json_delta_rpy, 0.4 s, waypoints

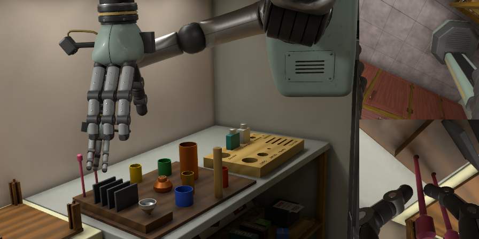R 690 -157 124, 14 20 -97, -44 89 12, 12, tips 0 -17 145, 23 98 133, 0 13 147, -23 102 130. L 334 450 432, 0 0 -100, 0 -100 0, 126, tips 0 76 145, 23 -74 147, 0 -74 147, -23 -74 147. Base. Camera 70 1122 599, 25 -94 -24, -97 -24 -5

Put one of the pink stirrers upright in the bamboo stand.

{"right": {"position": {"x": 0.5, "y": 0.2, "z": 0.9}, "grip": 0.00, "thumb": {"thumb_x": 0.0, "thumb_y": 4.0, "thumb_z": 0.5}, "index": {"index_x": 0.0, "index_y": 3.8, "index_z": -4.2}, "middle": {"middle_x": 0.0, "middle_y": -7.0, "middle_z": 0.0}, "ring": {"ring_x": 0.0, "ring_y": 1.5, "ring_z": -0.6}}, "left": {"position": {"x": 0.3, "y": 0.0, "z": -0.1}}, "base": {"forward": 0.0, "left": -0.4, "turn_left": 0.0}}
